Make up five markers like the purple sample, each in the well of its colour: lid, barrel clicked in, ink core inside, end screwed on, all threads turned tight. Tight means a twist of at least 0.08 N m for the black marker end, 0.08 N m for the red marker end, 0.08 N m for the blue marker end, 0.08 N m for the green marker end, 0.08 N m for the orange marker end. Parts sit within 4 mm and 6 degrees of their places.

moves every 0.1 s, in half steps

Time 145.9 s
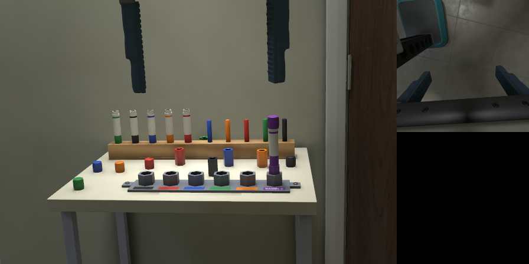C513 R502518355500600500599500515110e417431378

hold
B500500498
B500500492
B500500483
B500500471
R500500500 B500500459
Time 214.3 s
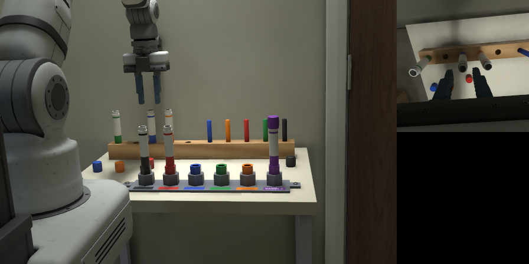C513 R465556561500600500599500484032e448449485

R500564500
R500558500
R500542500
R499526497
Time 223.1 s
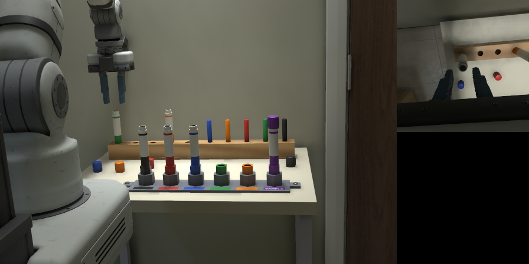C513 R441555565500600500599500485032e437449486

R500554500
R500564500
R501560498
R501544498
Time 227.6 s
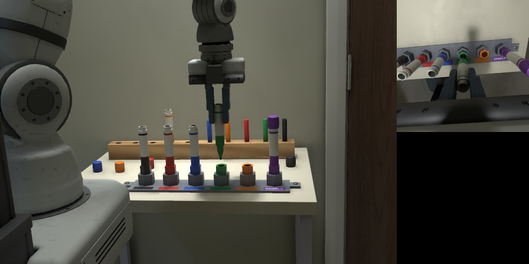C513 R508557497500600500599500485018e460435450

R500500500
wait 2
R500512500
R499526502
R499536502
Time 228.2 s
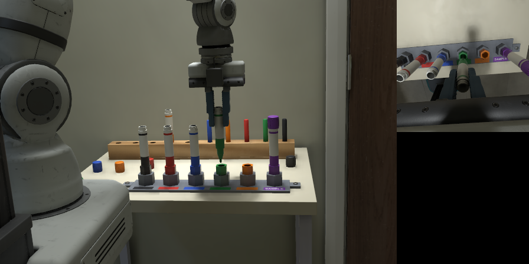C513 R508559497500600500599500485018e461436451

R500534500501500498500
R501532498
R500528500
R500528500
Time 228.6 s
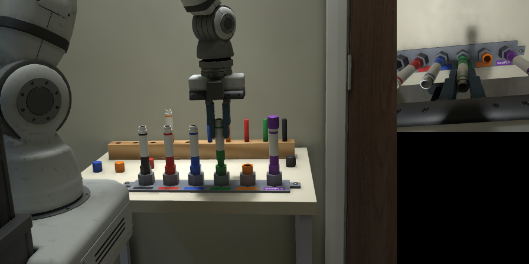C513 R508565497501600501599500485018e464437454

R500526500
R500526500
R500522500
hold
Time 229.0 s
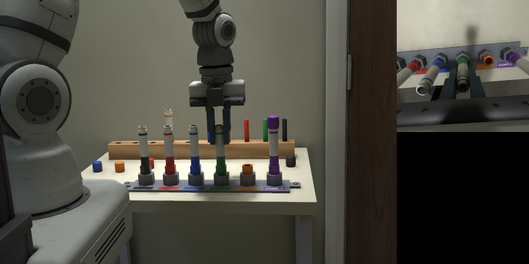C513 R508568497501600501599499485018e466438456

hold
R500508500
R500504500499500502510
R500502500
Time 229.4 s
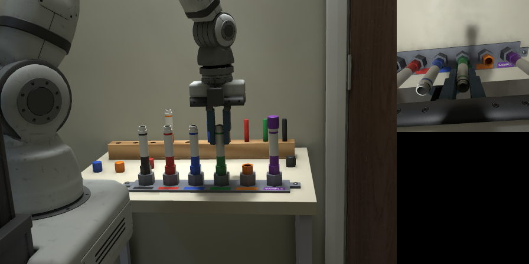C513 R508568498500600500599500485019e466439456

R500502500500500500500
hold
R500496500
R500482500
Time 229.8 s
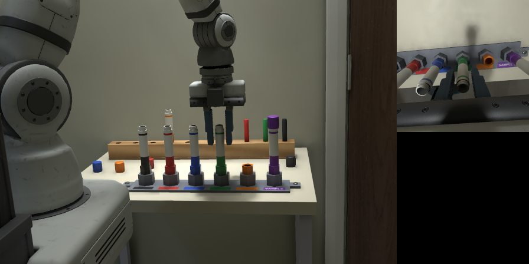C513 R508568497501600500599500485028e466439456

R500464500
R500438500
R496418507500500500504
R485416528
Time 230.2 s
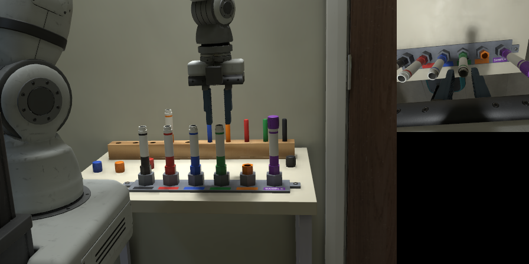C513 R508557498501600501599499485028e460435450

R471430555
R461452579
R455468592
R452482597
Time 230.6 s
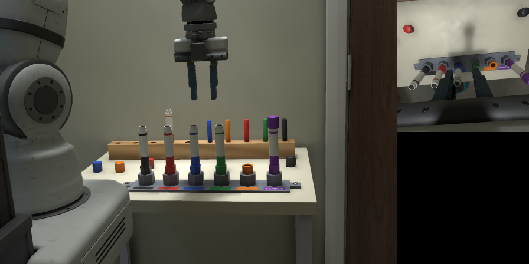C513 R501546512501600500599499485032e455434452

R451490599
R451498599
R450504601
R449510600
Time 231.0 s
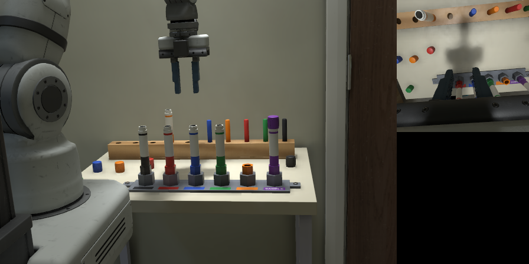C513 R489545534501600500599499485032e454438462

R450514598
R454518594
R458520589
R464524574
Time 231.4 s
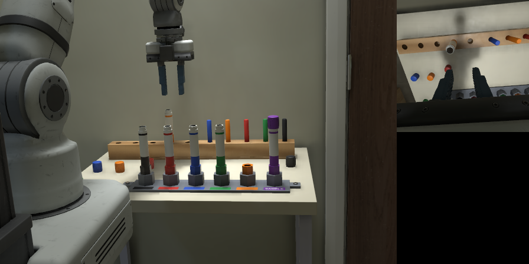C513 R481548551501600500599499485032e453444475

R470524557
R482522533
R491518518
R498510508500500500500
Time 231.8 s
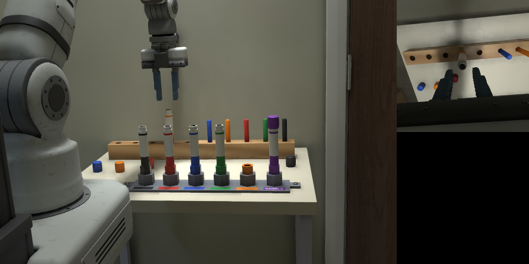C513 R477553559500600500599500485032e453448482

hold
hold
hold
hold
R501514498
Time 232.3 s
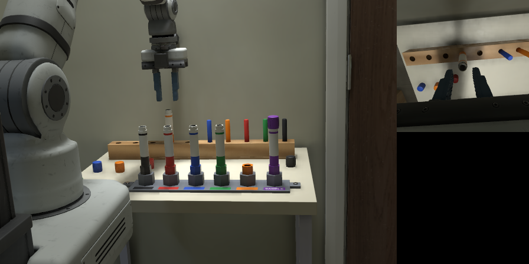C513 R477553559501600500599499485032e453449483

R501532498
R499554497
R500564500
R498560499
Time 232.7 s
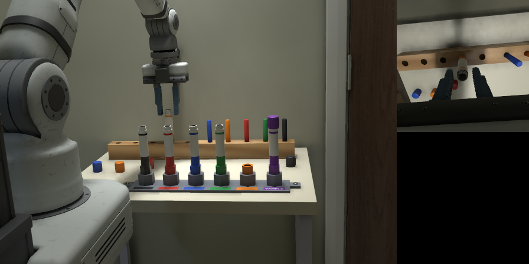C513 R477564559500600500599500485032e454452487

R500544500
R500524500
R500512500
hold
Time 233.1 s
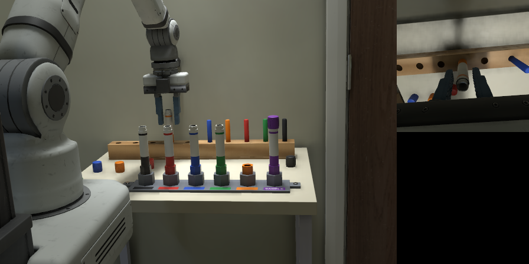C513 R477569559500600500599500485032e455454489

R500502500
hold
R500500500500500500478
hold
hold
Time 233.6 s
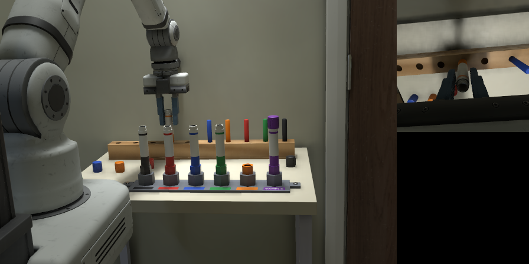C513 R477569559500600500599500485020e455455490

hold
hold
hold
R500490500
R500474500
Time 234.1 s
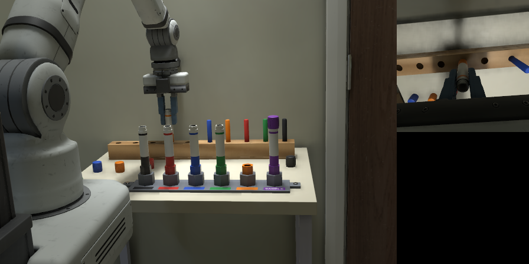C513 R477568559500600500599500485018e455454489

R500456500
R500444500
R506444490
R516456474
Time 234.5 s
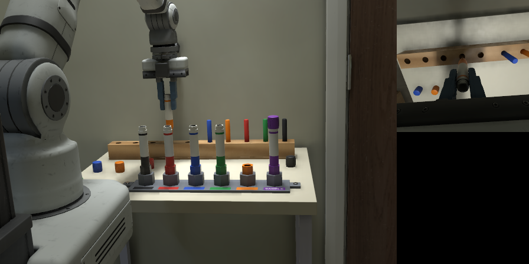C513 R477558558501600500599499485018e453450485

R532468452
R547474430
R559480414
R565486409
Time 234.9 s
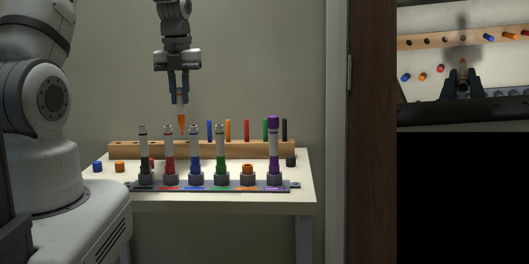C513 R487553544500600500599500485018e456444475

R565490409
R563492408
R563494408
R563498408
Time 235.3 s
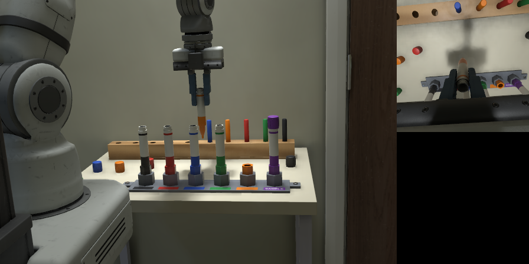C513 R498552528500600500599500485018e459440464

R563500408
R563502408
R562504409
R560506413
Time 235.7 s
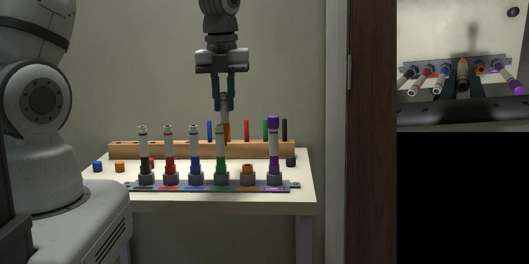C513 R513553507500600500599500485018e462437456

R554510423
R545514438
R532516456
R518516474
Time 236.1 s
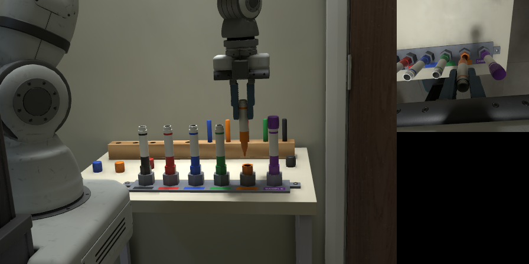C513 R521555496500600500599500484018e466437451

R508512486500500500500
R502506497
R500502500
hold
hold
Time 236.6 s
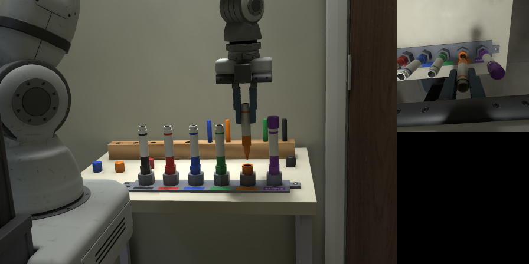C513 R522557495500600500599500485018e467438451

R500512500
R500524500
R500534500
R500536500
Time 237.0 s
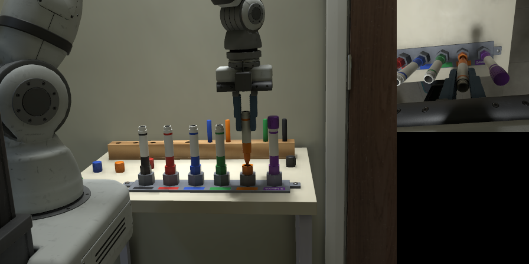C513 R522562495500600500599500485018e469439453

R500534500
R500528500
R500528500
R500528500
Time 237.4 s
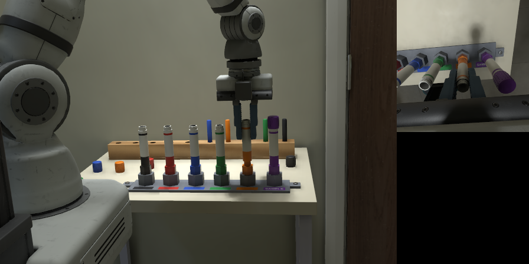C513 R522566495501600500599499485018e472440455

R500530500
R500524500
hold
hold
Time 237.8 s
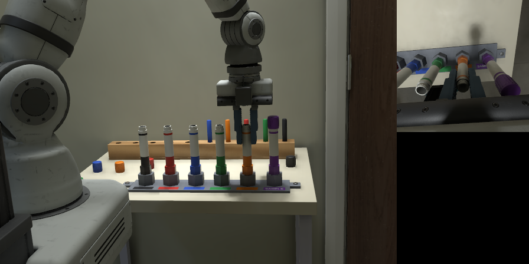C513 R522568495501600500599499485018e473442456

R500510500
R498504499500500500510
R498502499
hold
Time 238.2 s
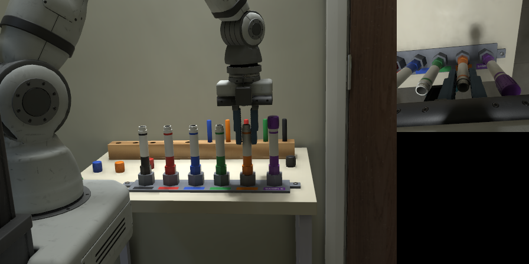C513 R522568495501600500599499485025e473441456

hold
R500496500
R500482500
R500462500
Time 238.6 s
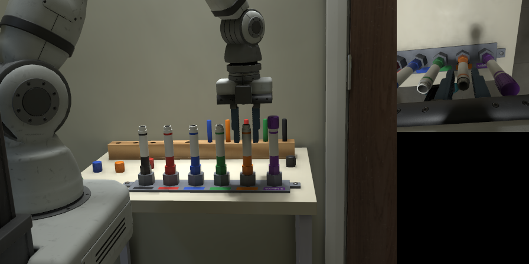C513 R522566495501600500599500485028e472441455

R502442501
R504430505
R516436528
R529450555
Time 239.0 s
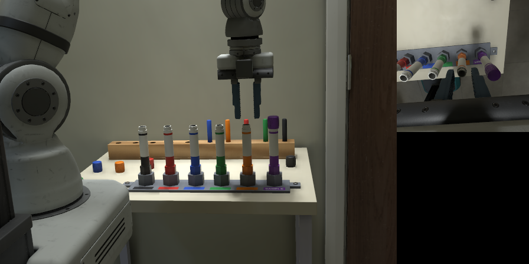C513 R523555497501600500599499484028e467438452

R544472581
R553488593
R555500599
R555506602
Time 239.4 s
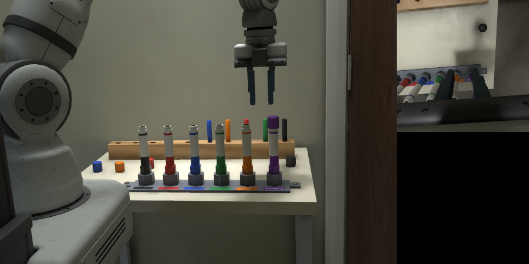C513 R534551517500600500599500485028e474444461

R555512599
R555516599
R554520596
R550526591
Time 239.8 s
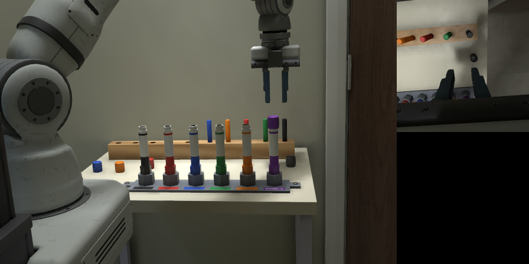C513 R544554537500600500599500484028e484457475

R541528574
R533528558
R520524536
R510520518
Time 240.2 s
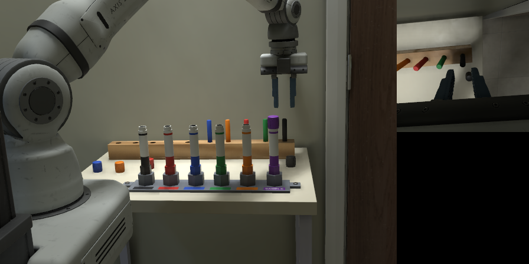C513 R550560547500600500599500484028e490469484

R503510507
hold
R500500500
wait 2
R499514497
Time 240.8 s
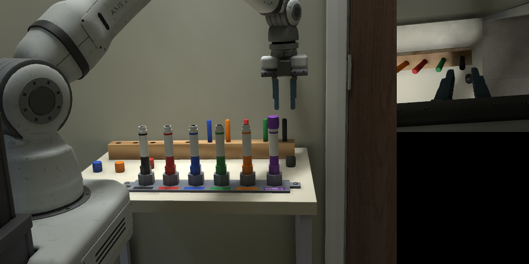C513 R551560548501600500599500485028e491471484

R499530497
R498538499
R500534500
R500522500
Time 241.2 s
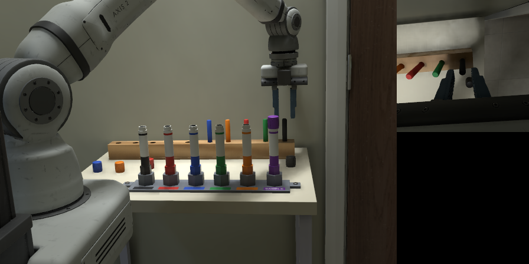C513 R550566548500600500599500485028e492473485

R500514500
hold
R498502499
hold
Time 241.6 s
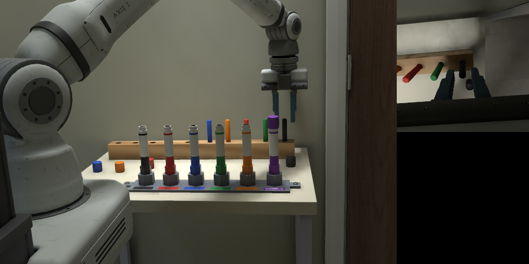C513 R550569548501600500599500485028e492473486

R500500500500500500481
R500500500
hold
hold
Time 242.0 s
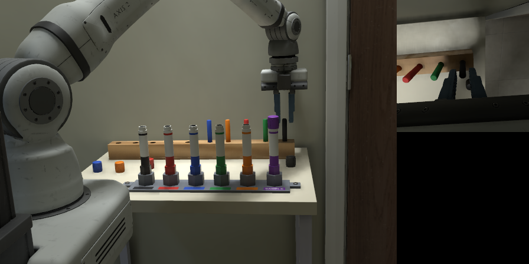C513 R550569548500600500599500485016e492473486

hold
hold
R500490500500500500497
R500472500
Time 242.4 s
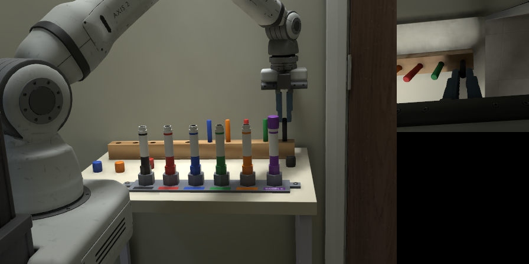C513 R550567548500600500599500485011e492473486

R500450500
R498434499
R486428492
R462432482
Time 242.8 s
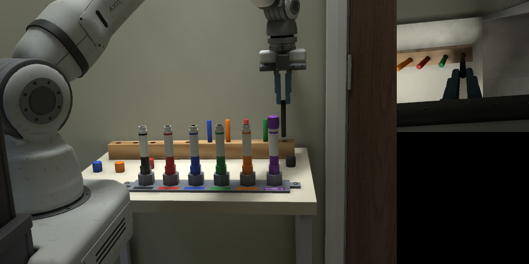C513 R549555546501600500599499484011e489468483

R435438468
R417446459
R409452454
R403458452
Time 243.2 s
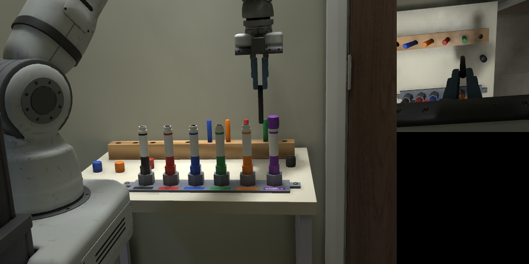C513 R532545538501600500599499485011e478453475

R401462451
R401464451
R401466451
R399468450
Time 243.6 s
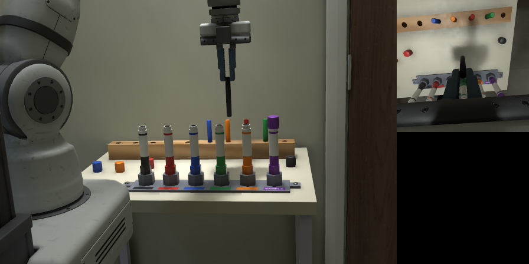C513 R515539530501600500599499484011e464441463

R399472450
R399474450
R399476450
R398476452
